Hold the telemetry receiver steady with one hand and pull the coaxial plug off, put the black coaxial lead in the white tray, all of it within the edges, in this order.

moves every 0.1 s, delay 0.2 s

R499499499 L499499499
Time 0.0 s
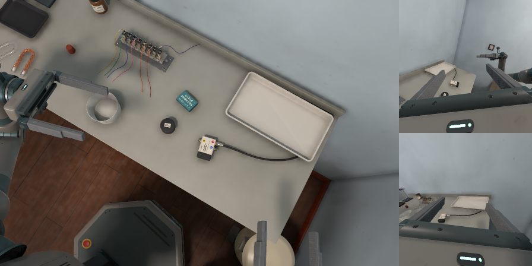C577 R551675237513524596592532479128e548729125 L440665301596508475480460411128e341736305

hold
L499500499
R499500499e496500499 Le501500496
Re493500498 Le501500493
Re490499497 Le501498490
Re488499496 Le500498487
Re486498496 Le500497486
Re484497495 Le500496484
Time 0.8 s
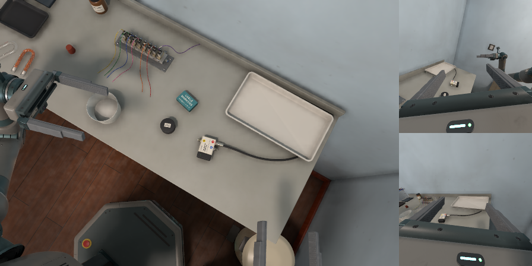C577 R551675236513524596592532480128e546729124 L440665301596508475480460411128e341735302

Re482496494 Le500495482
Re480495493 Le500494479
Re478494493 Le500493478
R500500499e477493492 Le500492476
Re476492492 Le500491476
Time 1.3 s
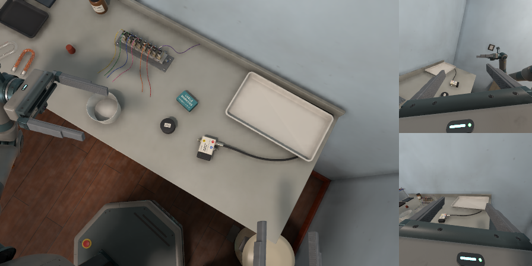C577 R551675237513524596592532480128e538727121 L440665301596508475480460411128e341733294

Re476491492 Le500490475
Re476490492 Le500489475
Re476489492 Le500488476
Re476488492 Le499487476
Re476487493 Le499486476
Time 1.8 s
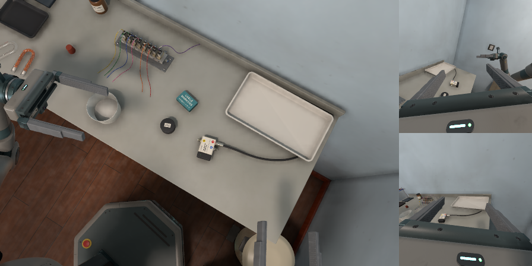C577 R551675236513524596592532480128e529723118 L440665301596508475480460411128e341729284

Re477485493 Le500485476
Re477484493 Le500484476
R499499499e477483492 Le500483477
Re478482492 Le500482477
Re478482493 Le500482478
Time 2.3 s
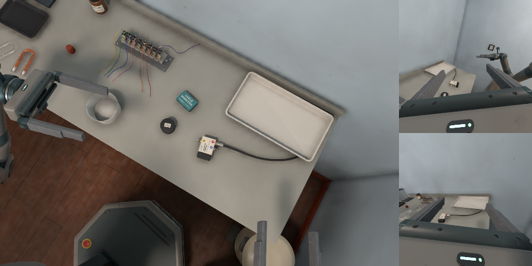C577 R551675237513524596592532480128e519717114 L440665301596508475480460411128e341724274

Re481483494 Le500484481
R499499499e484485495 Le501485484
Re488488497 Le501488487
Re491490498 Le501490491
Re493492498 L499498499e500492493
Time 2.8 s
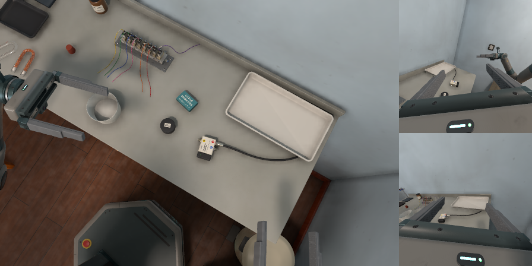C577 R551675236513524596592532480128e511711112 L440665301596508475480460411128e341717266

Le500493495
hold
hold
hold
hold
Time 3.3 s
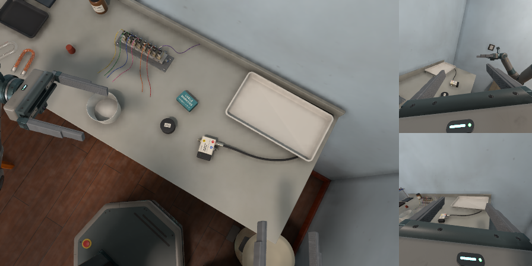C577 R551675236513524596592532479128e509708111 L440665301596508475480460411128e341715264

R498501502498499498460 L503502499501500501464
R496504506496497496460 L507505498502500502500
R492509513492494493460 L516512497504501504500
R489515519489491490460 L524519495506501507500
R486519523486489488460 L532526494508501509500
R485522525484488487462 L537531493510501511500
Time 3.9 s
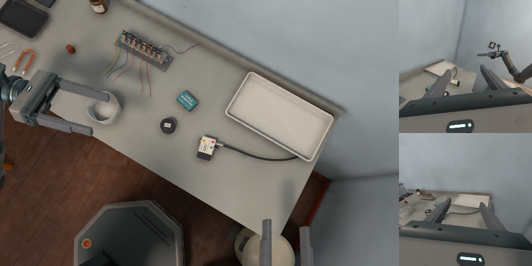C577 R549678240510530595595525482060e514706113 L444668301596513474481462409092e343715265

R485522525484486486500 L540534493511502512500
R484522526484485486500 L541535492511502513500
R484522526484484486500 L541535492511503513500e528500517
R484522526484484487500 L541535492511503513500
R484522525485483488500 L541535493511503512500
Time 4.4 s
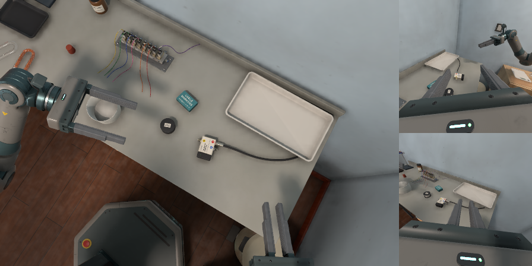C577 R543687251500549587600504498022e528701123 L461682298592531475483473405092e351715271

R484521525486483488500 L541535493511503512500
R484521525486482489500 L540535492511504513500
R484521525486481489500 L540534492511504513500
R484521525487480490500 L540534493511504513500
R484521524487480490500 L540535493510505513500e542497511
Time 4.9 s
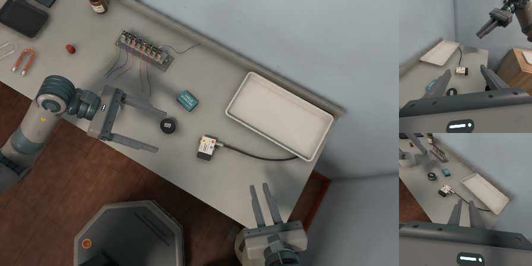C577 R538697262490566574597490522022e540695139 L478696295583550476482484403092e364715277

R484520524488480491500 L540534493510505513500
R484520524488479491500 L540534493510505513500
R484520524488478493500 L540533493510505512500
R484520525488478493500 L539533493509506512500
R484520525489478494500 L536531493508505511500
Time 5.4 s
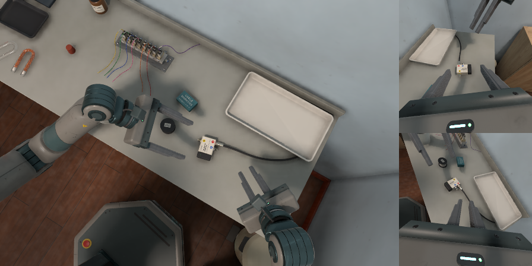C577 R532706272480580557584484551022e545690157 L495711293571567479477494403092e381713281

R484519524490478494500 L531527494507505510500
R484519524490477495500e497488552 L523520495506503508500
R484519523490477496500 L515513497504502506500
R484519524490477497500 L508506498
R484518524491477498500 L503502499501501501500
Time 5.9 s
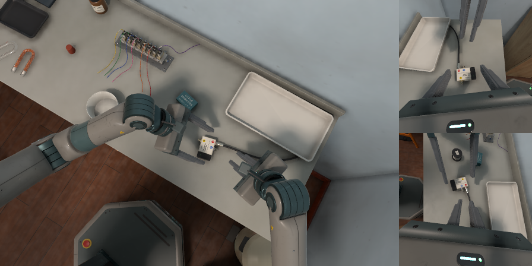C577 R526714282471589536563489577022e546684178 L507722290560578482471500404092e394710284

R485518524492477498500
R486516522492478499500
R489513517494482499500
R491508512496487499500
R495505506498493499500
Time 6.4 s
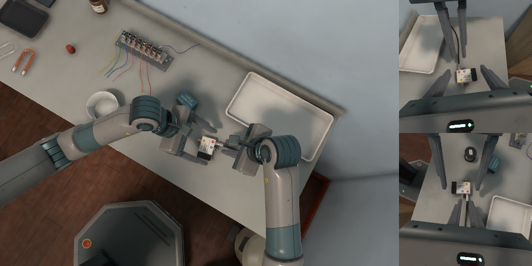C577 R520722292464592515535498594022e542677198 L508722290559579482471500404092e395709284

hold
hold
R499499499500500500500
hold
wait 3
R499498499 L499498499
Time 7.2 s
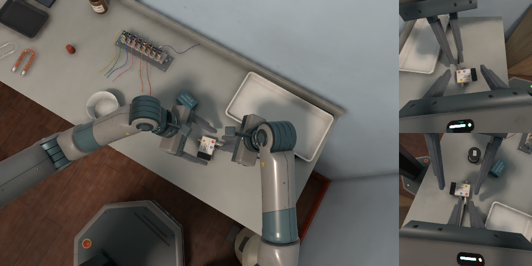C577 R519723293464593511529500596022e540676202 L508722290559579482471500404092e395709284

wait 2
R499501499 L499501499
R499505499 L499505499
R499512499 L499512499e499503493
R500517499 L499517499
R500520499 L499520499
R500521499 L500521499
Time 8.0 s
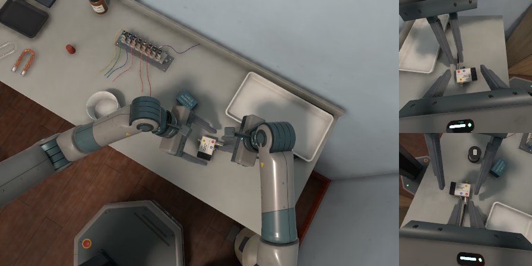C577 R519726293464593511529500596022e540677202 L508725290559579482470500404092e395710282

R499517499 L500518499
R499513499 L499513499
R499507499 L499507499
hold
hold
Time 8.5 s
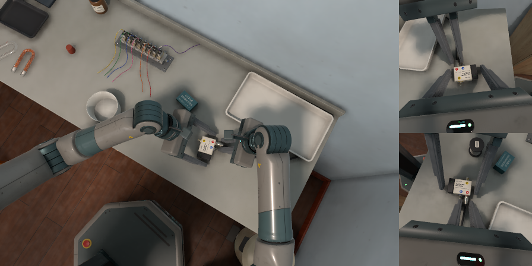C577 R519733293464593511529500596022e538679201 L508732290559579482471500404092e392712280

hold
R500499499500500500478 L500499500500500500460
L500499500500500500460
L500499499500500500460
L499499499500500500460
R499499499 L499499499500500500490
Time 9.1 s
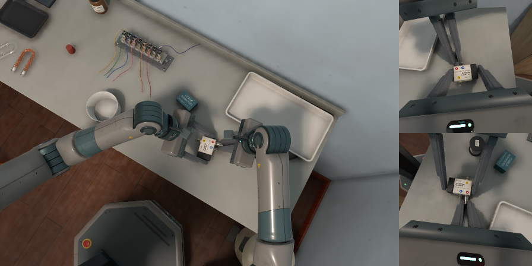C577 R519734293464593511529500596011e538679201 L508733290559579482471500404069e392712280

L499499499500500500490
L499499499500500500490
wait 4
R501499499
R503499498
R506499497497500501500
R508499496494500501500
R510499496490500502500
R511499496488500502500
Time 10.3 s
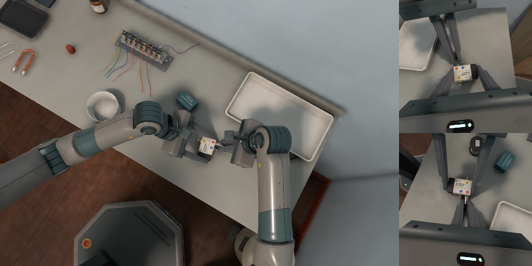C577 R519733293463592510529502596011e538678202 L508733290559578482470500405069e393712280

R511499496487501502500
R511499495487501502500
R513499495490501501500
R516499494494500500500
R513499495
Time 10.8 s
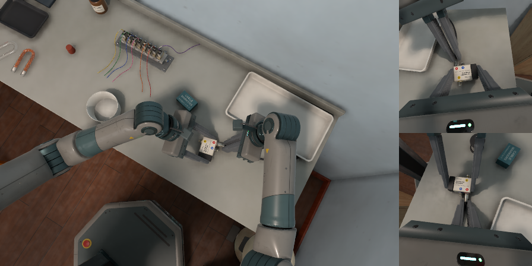C577 R523734292458591495529519594008e536671212 L508733290559578482470500404069e393712280

R513499494
R511499495499500498500
L496500502501498502490
L495500503501498502490
L495500503501498502490
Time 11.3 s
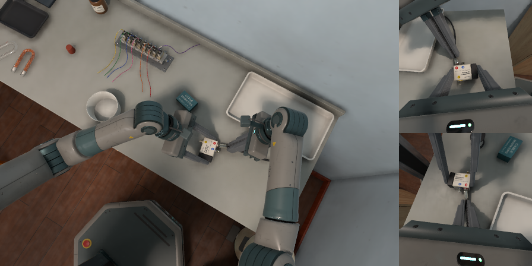C577 R526734291457590492528522593006e536670213 L509732289560578480469500405070e393712280

hold
hold
hold
hold
R503499498505501496500e503509489
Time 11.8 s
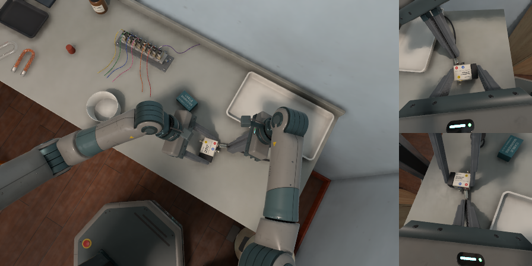C577 R526734291457590491528522593006e536670214 L509732289560578480469500405070e393712280

R499499500511501494500
R496499500516501493500
R494499500518500494521
R495499500513500496500
hold
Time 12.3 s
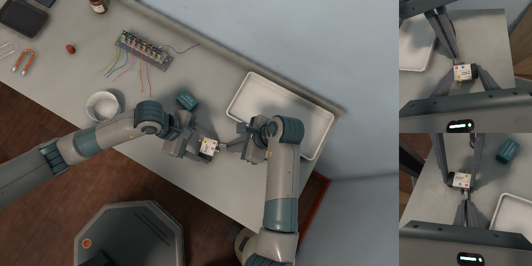C577 R525734292462592505529507595009e538676204 L508733290559579481470500405070e393712280

R497498501503500499500
R497499500
R494499501
R490499502
R487499503
